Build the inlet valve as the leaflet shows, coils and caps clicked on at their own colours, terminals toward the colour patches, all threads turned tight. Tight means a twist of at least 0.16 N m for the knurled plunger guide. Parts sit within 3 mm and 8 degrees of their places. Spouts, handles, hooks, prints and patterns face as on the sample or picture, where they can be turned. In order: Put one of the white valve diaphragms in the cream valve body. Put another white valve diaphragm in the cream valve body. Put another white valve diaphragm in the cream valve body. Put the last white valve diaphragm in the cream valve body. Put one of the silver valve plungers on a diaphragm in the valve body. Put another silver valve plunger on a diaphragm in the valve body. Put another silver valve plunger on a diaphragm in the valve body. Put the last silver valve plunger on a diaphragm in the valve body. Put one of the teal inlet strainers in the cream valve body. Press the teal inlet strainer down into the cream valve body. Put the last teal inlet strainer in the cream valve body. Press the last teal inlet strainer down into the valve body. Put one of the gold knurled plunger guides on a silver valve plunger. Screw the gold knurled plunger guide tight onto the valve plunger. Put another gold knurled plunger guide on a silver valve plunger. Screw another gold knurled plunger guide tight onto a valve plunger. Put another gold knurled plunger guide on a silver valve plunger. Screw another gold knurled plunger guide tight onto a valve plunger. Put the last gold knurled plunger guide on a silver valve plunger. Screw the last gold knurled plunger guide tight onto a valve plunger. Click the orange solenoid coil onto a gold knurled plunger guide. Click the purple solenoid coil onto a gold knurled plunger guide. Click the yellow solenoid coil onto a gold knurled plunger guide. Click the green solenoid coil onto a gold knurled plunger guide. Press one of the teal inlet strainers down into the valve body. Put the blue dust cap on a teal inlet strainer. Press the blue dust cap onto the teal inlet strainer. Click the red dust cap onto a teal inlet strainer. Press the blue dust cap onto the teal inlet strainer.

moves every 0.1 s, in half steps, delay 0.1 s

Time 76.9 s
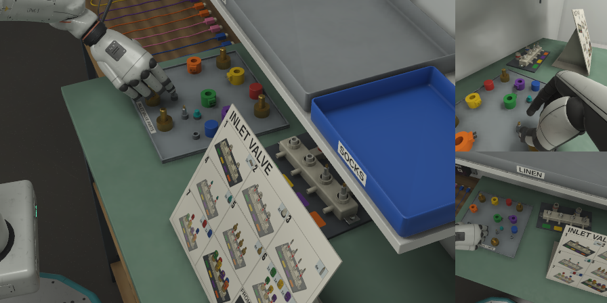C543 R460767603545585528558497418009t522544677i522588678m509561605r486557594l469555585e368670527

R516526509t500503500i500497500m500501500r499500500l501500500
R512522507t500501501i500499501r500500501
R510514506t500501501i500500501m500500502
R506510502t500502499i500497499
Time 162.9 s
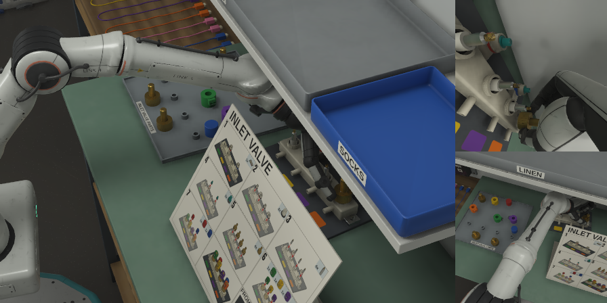C543 R557766510517572433598498522016t521539676i522590677m509563592r486558582l470559574e417690521

R506494494524558497500
R506494492524556495500
R504494492522552495500
R502496492518546493500t504519495i502484496r500502499l500500499
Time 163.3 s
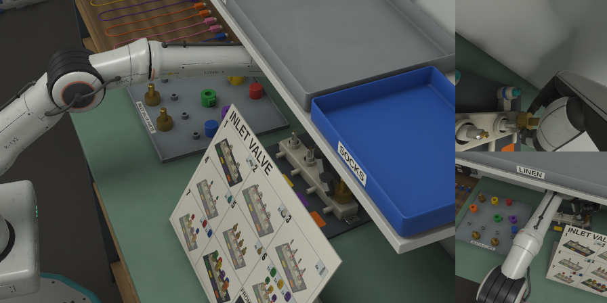C543 R557766510490585449597497476016t520539677i522590677m509563589r486560580l469559573e430704524

R500496494512532493500
R498498496506516498500
R498498498500504500500
hold
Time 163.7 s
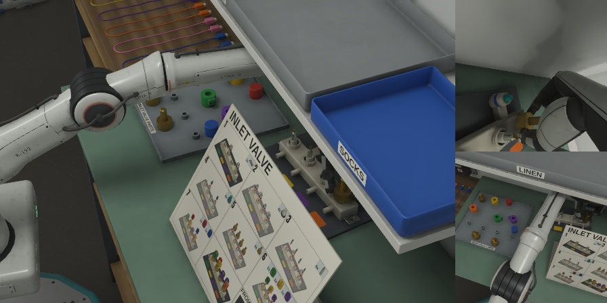C543 R557765510482591462588498453016t520540676i521591678m509563589r486562579l469559572e437716524

hold
Rt502509498i501492498
Rt499500500i500499500
R498500500492484502500t500499500i500501500
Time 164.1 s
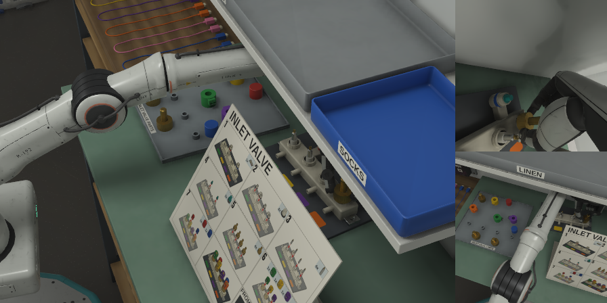C543 R557765510482590461588497453017t520539677i521591678m509563589r486562579l469559572e437716525

R496500504484466507500t500499500i500501500
R494500506480452507500t500499500i500502500
R492502506476446505500t499498500i500502500
R490502504474442503500t500496500i500506500m500499506r500497504l501498505
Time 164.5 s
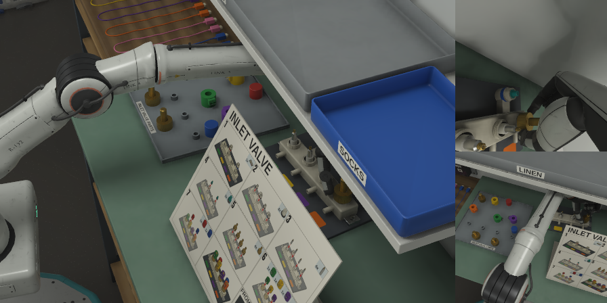C543 R557766510490584446598498479021t521536677i521594678m509563589r486562579l469559572e431707524

R490502504474440499500i500505500m500499508r500498504l500498504
R488502503474436497500t501499500i500503500m500501510r500497509l501498508
R486502503476442495500m500497506r500499506l501499505
R486504501480450493500m500498506
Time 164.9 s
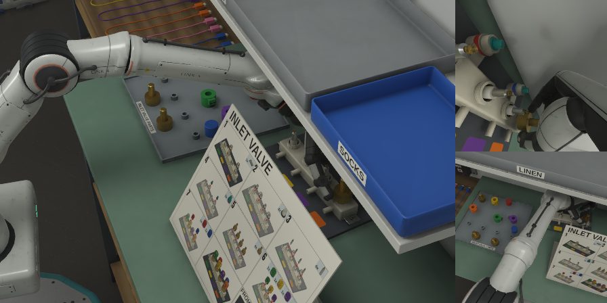C543 R557766510518570431597499525026t521533677i521599678m509563599r486558587l469556579e418691521

R490504500488468495500m499499505r500500503l501500502
Rr500500503l501500502
Rm500501502r500500503l500500502
R498498498502500502500m500501502r500500503l500500502
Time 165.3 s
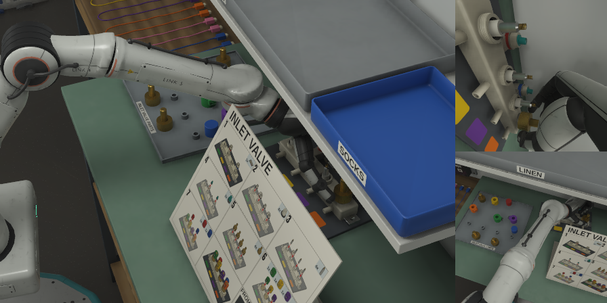C543 R557766511534563430590499543025t521534677i521600678m509561604r486558591l470556582e411685519

Rr500499502l500500502
hold
Rt500501500i500499500
Rt500506500i500494500
hold
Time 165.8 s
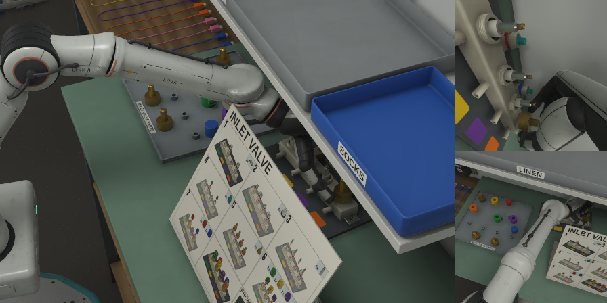C543 R557766510533564431590499543024t521535677i522599678m509561605r486557594l469556584e411685518

Rt500505500i500494500
Rt500499500i500494500
Ri500494500
Rt500506499i500495499
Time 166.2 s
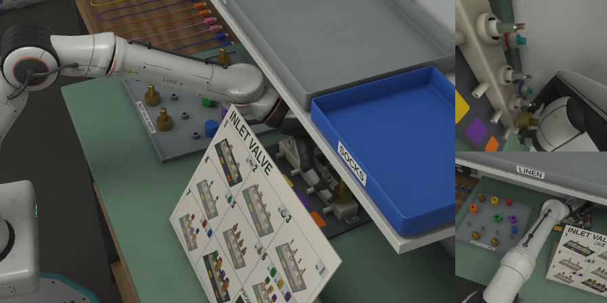C543 R556766510533564431590499543018t521538677i522593679m509561605r486557594l469556584e411685518

Rt501514497i501490497m500500496r500500497l501500497
Rt502521495i503484495r500500496l501501496
Rt502521494i503482494m500500495r500500496
R498498498500498500500t502521494i503481494m500500495r500500496l501501496
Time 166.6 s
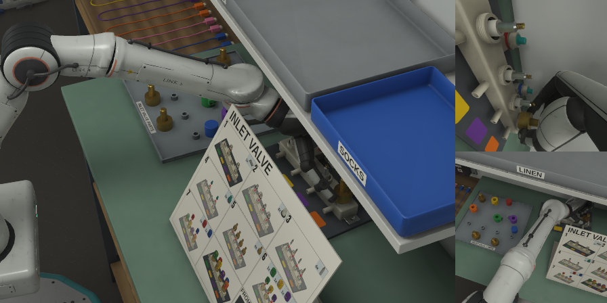C543 R557766510533564431590499543015t521540677i522591678m509562601r486557590l470557581e411685518

R498498500500496500500i502481494m500500495r500500496
R498498500t501520495m500500496r500501496l501501497
R500496498504508500500m500500496r500501496l500501497
R504494498512526503500t502520495m500500496r500501496l500501497
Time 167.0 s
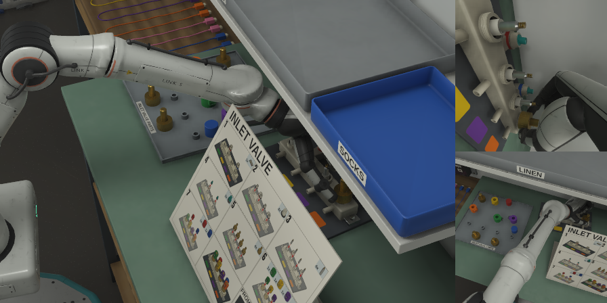C543 R557766510533565431591499542015t521540677i522591678m509562595r486558585l470558576e412685518

R508492498520544505500m500500496r499501496l500501497
R512492495526558505500m500501496l500501497
R512492493528564503500r499502498
R508492494526560499500m500502498l500500499
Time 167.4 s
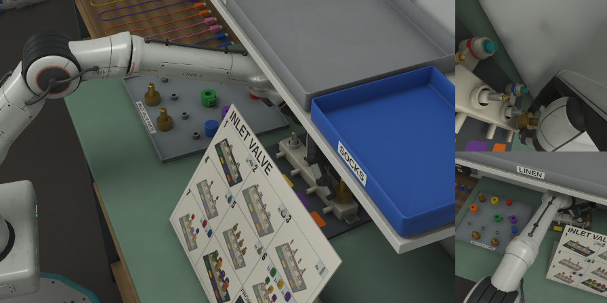C543 R557766510507577436600498508016t520539677i522590678m509563590r486559581l469559573e419692521

R506494492526558495500
R506494492524554495500t504521495r500502499
R504494492520548493500
R502496494514538493500
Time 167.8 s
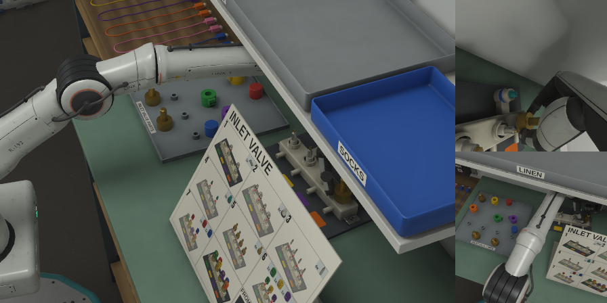C543 R558766510485588455594498466016t520539677i522590678m509564589r486561580l469559572e431707524

R500498496506520496500
R498498498
hold
hold
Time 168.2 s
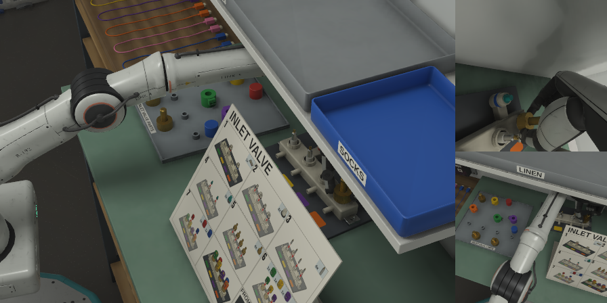C543 R557766510482590461588497453016t520540677i522590678m509564589r486561580l469559572e436716524

R498498500500502500500t503514497i502488497
R498498500498500500500t501503499i501497499
R498498502492484504500t500499500i500501500
R496500504486466507500t500499500i500501500
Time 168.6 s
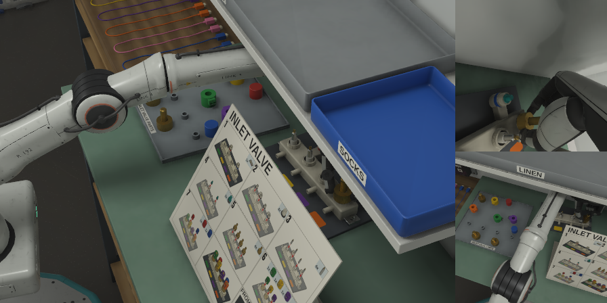C543 R558766510482590460589497455018t520538677i522591678m509564589r486561580l469559572e437716525

R494500504480452505500t500499500i500501500
R492500504476446503500t500498500i500502500
R490502506474442503500t500496500i500506500m500500503r500499502l500499502
R488504505472440501500i500506500m500501506r500500505l501496504
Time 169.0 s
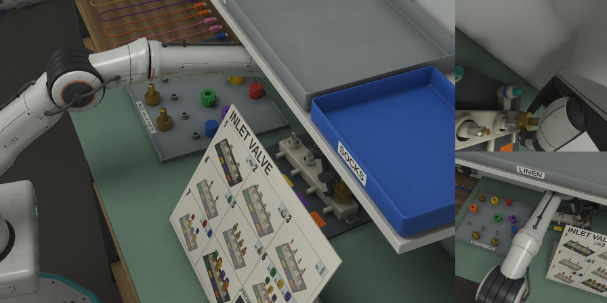C543 R557766510496581441599498490022t520536677i522594678m509564589r486561580l469559572e428702524

R488502503472438497500t501498500i500503500m500497511r500498505l500499506
R486502503476440495500t501500500m500498511r500495506l501499504
R486504501482450493500m500498506r500497506
R490504498490468494500t501501500m499500503r500498505l501500502
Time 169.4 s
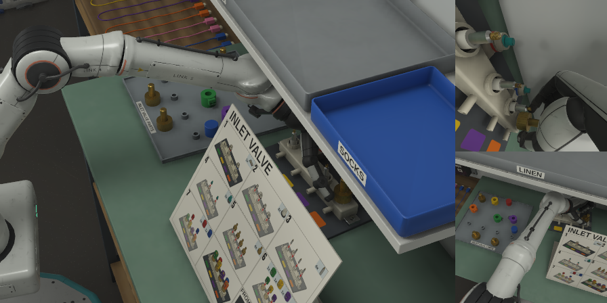C543 R557766510526566430594499534026t521533677i522599678m509562602r486557587l469557578e415689520

R494502498496486498500m499500503l501500502
Rr500500503l500500502
Rl500500502
Rt500502500r500501502l501499504
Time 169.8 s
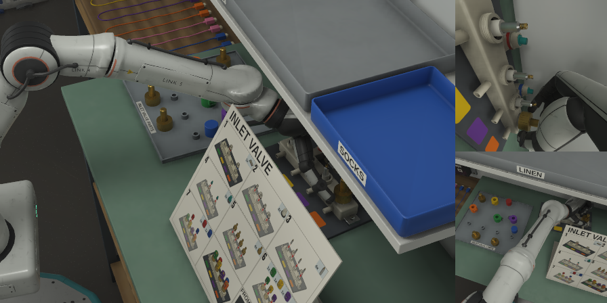C543 R557766510534563431590499543025t521534677i522599678m509561605r486556592l469556581e411685518

Rt500506500i499495500
Rt500506500
Rt500506500i500495500
R500498498500498500500t500500499i500494500
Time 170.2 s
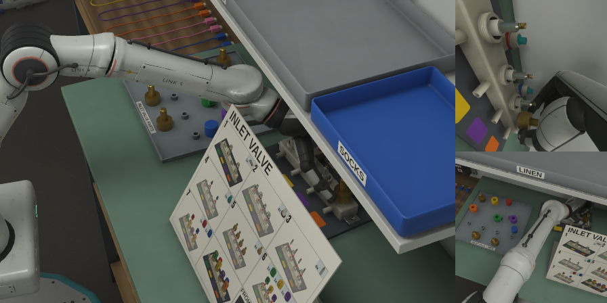C543 R556766510534563431590499543019t522538677i521595678m509561605r486557593l470555584e411685518

Ri500494500
R498498498502498500500i500497499
R500496498506508502500t500510498i501493498m500500499r500500499l500500499
R504494498512526505500t501518497i502487496m500500496r500500496l501500496
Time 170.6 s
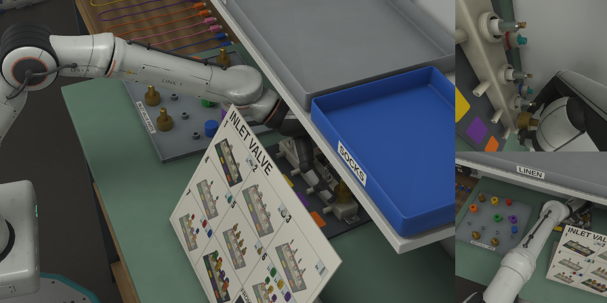C543 R557766510534564431590498543018t522538676i522592678m509562605r486557593l470555584e411685518

R508494498518544505500t501519496i502483495m500500495
R510494498526558505500t501519495i502483495m500500495r500500496l501501496
R510494496528564503500t502520495i502482495m500500496r500500496l501501496
R510494494526560499500i502483495m500500496r500500496
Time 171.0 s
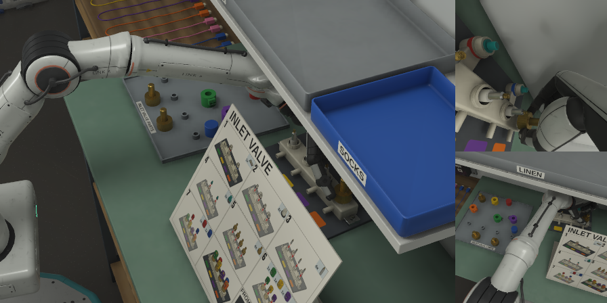C543 R557766510507577436600498508015t521540677i522590678m509562599r486557589l470556579e419692521

R506494494524556497500m500500496r500501496l500501497
R506494492524554495500m500500496r500501496l500501497
R504496492520548493500t504520495m500500496r499501496l500501497
R502496494514540493500m500500496r499501497l500501497
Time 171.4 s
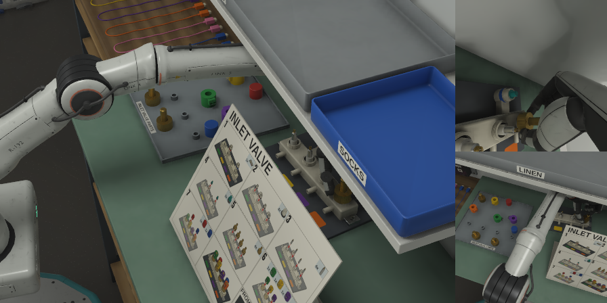C543 R557766510486588454594498467015t520539677i522590678m509562594r486558583l470557575e431707524

R500498496508524496500
Rm500501497r500502498l500501499
hold
hold
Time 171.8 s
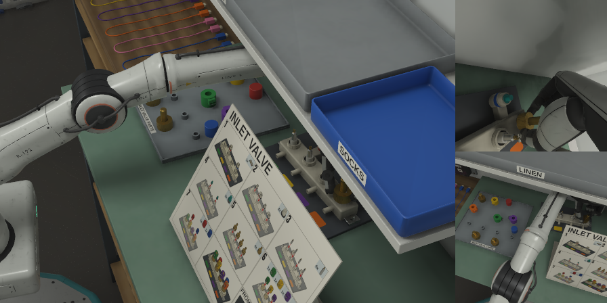C543 R557766510482591462588498453015t519540677i522590678m509563589r486559580l469559573e437716524

Rt504515497i502488497m500501500r500501499
R498498500498500500500t501504499i500497499m500500501r499500500
R498498502492484502500t500499500i500501500r500499500
R496500504486466507500t500499500i500501500
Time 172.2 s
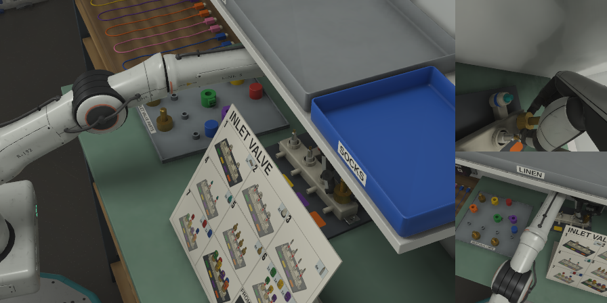C543 R558766510483589458591498458018t519538677i521591678m509563590r486559580l469559573e436714525

R494500504480454505500t500499500i500502500
R494502506476448503500t499498500i500502500
R490500504476444503500t500496500i500505500m500499503r500499503l500499502
R490502502474440501500t501496499i500505500m500500503r500499505l501497504
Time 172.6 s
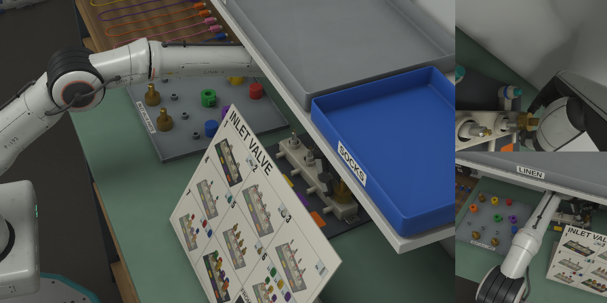C543 R557766510495581441599498489022t520536677i521594678m509563590r486559580l469559573e428703524

R488502503472436497500t501498500i500503500m500499509l501498507
R486504503476442495500t501500500m500499510r500499508l501499505
R486502499482452493500t501501500m500497506
R490502498488468495500t501501500m500499504r500500506l500500502
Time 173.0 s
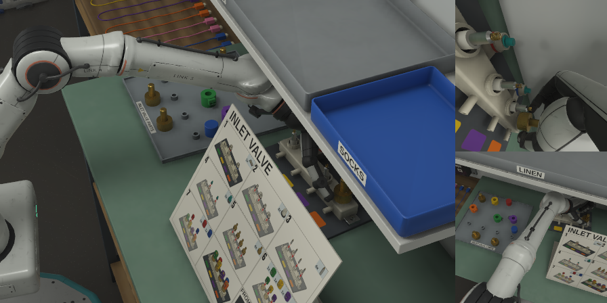C543 R557766510526567430594499533025t521533677i521599678m509561600r486557589l470556580e416689520

R494502498496486498500m500500503r500500503l500500502
R498500498r500500502l500500502
Rm500501502l500500502
Rt500501500m500502502l501499503
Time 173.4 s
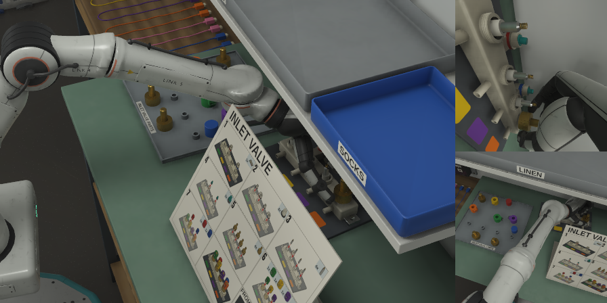C543 R557766510534563431590499543024t521534677i522599678m509560603r486557593l469556582e411685518

Rt500505500i500495500
Rt500505500
Rt500505500i500495500
Rt500499500i500495500r499500501
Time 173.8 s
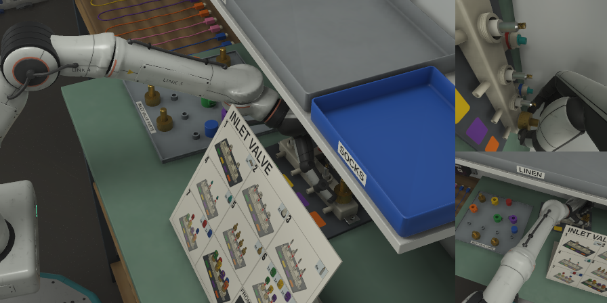C543 R557766510534564431590499543019t521538677i522595678m509562605r486557593l470555585e411685518

Rt500499500i500495500
Rt500502500i500499500
Rt501510498i501492498m500500498r500501498l500500498
Rt501517496i502486496m500499495r500500496l501500496
Rt501520495i502482494r500500496l501501496
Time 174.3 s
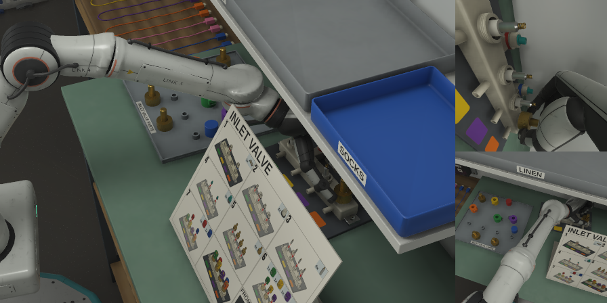C543 R557766510534564431590499543016t522539677i522592678m509562604r486557593l470555584e411685518

Rm500500495r500500496l501501496
Rt501519495i503481494m500500495r500500496l501501496
R498498500500498500500i503482495m500500496r500501496
Rm500500496r500501496l500501497
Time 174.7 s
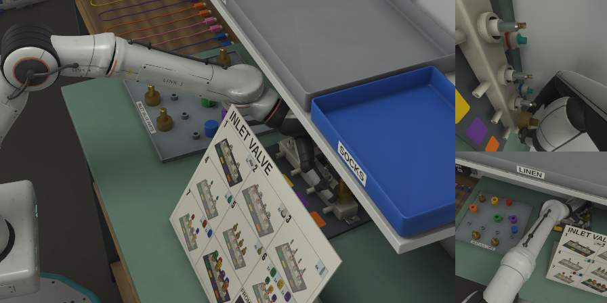C543 R557766510534564431590499543015t521540677i522591678m510562597r486557587l470557578e411685518

R498498498500496500500m500500496r500501496l500501497
R502496498506508502500m500500496r500501496l500501497
R506494498512526503500m500501496r500501497l500501497
R508494498520544505500
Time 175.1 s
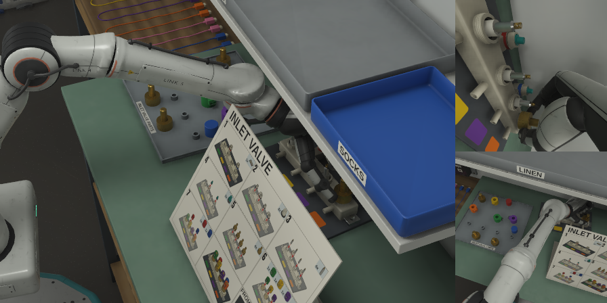C543 R557766510530566431592498539015t521540677i522590678m510562592r486558582l469558574e412685518

R510492496526558505500t502520495m499502498r499502498l500501498
R510492494528564503500
R510494494528562499500
R506494494524556497500r500502499
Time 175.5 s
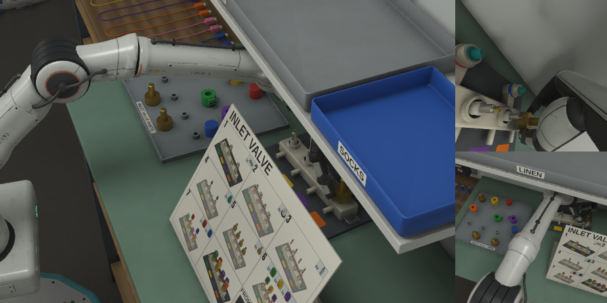C543 R557766510500580440600498497016t521539677i522590678m509564589r486560580l469559572e422696522

R506494492522554495500
R504496492520550493500
R502496494516540493500
R500496496508524496500
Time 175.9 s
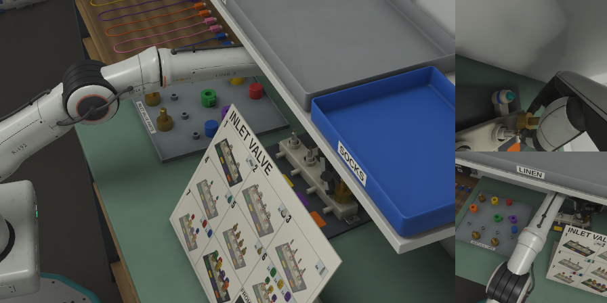C543 R558766510484589458591497459016t520539677i522590678m509564589r486561579l469559572e434711524

R498498498
Rt505521495
hold
Rt503515497i501488497
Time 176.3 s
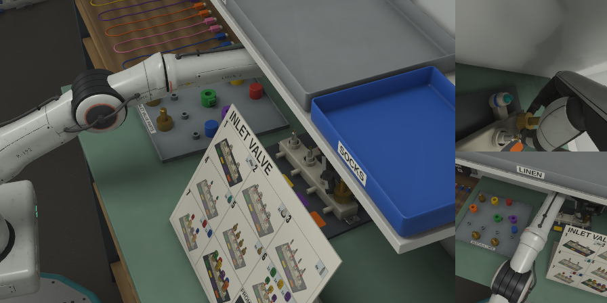C543 R557766510482590461588497453016t520539677i522590678m509564589r486561579l469559572e437716525

Rt501504499i501496499
R498498500500498500500t500499500i500501500
R498500502492482504500t500499500i500501500
R496500504484464507500t500498500i500501500
R494500504480452505500t499498500i500502500
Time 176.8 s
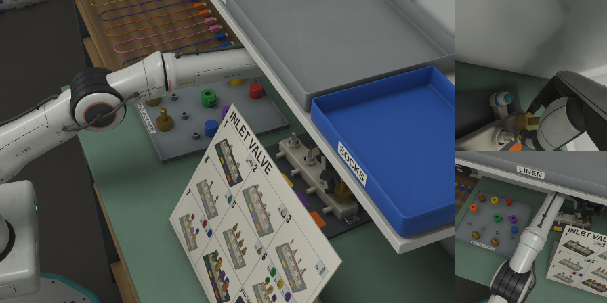C543 R558766510484588455592498462020t520537677i522592678m509564589r486561579l469559572e433710525

R492500504478448503500t500495500i500506500m500500503r500499502l500499502
R490502506476444503500m500497506r500498506l501498505
R488502505472438499500t501499500m500498510r500495507l501497508
R486502503472436497500m500499510r500498508l500499505
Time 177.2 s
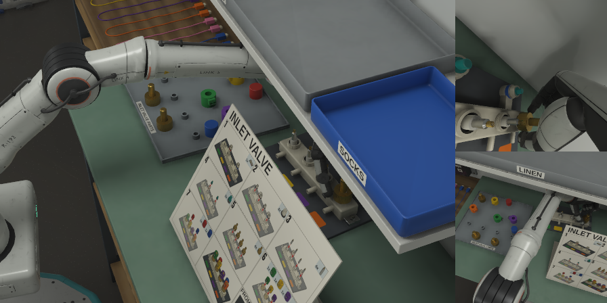C543 R557766510499579439600498496026t520533677i522598678m509563593r486560582l469558574e425698523

R486504503476442495500t501502500m500500507r500500505l500499503
R488504501482454493500i499500500r500501505l501500502
R490502498490470496500m500500503r500500503l501500502
Rr500500503l501500502
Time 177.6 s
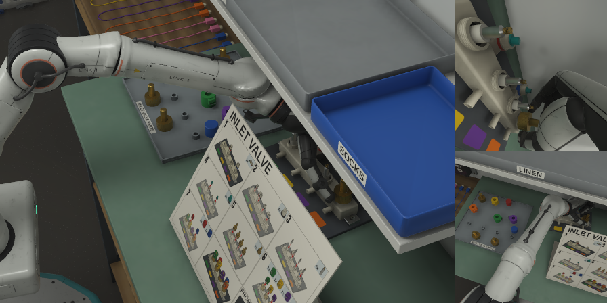C543 R557766510532564430591499540024t521534677i522599678m509561603r486558591l469556581e412685519

Rm500501502r500499502l500500502
Rl500500502
Rt501503500i500498500l501499502
Rt501507500i500494500
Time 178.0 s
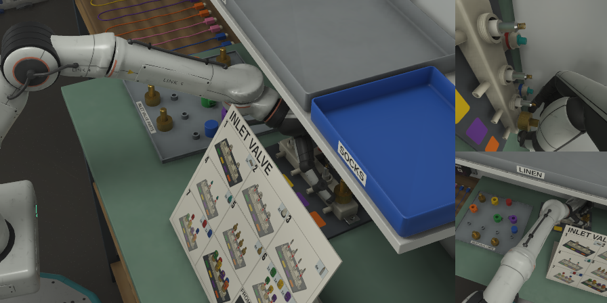C543 R557766510534564431590499543025t521534677i521599678m509562605r486557594l469556583e411685518

hold
Rt500501500i500494500
Rt500500499i500494499
Ri500497499
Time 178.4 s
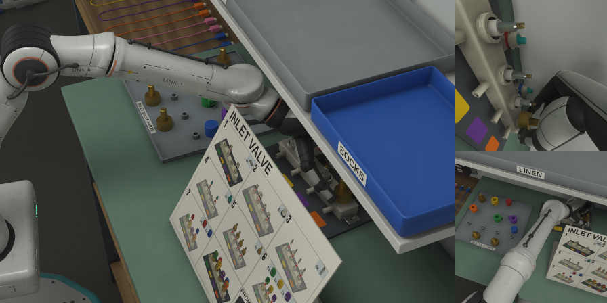C543 R556766510533564431590499543018t522538677i522594678m509562605r486557594l470555584e411685518

Rt500509498i500494498m500500499r500500499
Rt501516497i502488497m500500496r500500496l500501497
Rt502522495i503482495m500500495l501500496
R498498500500498498500i503482495m500500495r500500496l501501496
Rm500500496r500500496l501501496
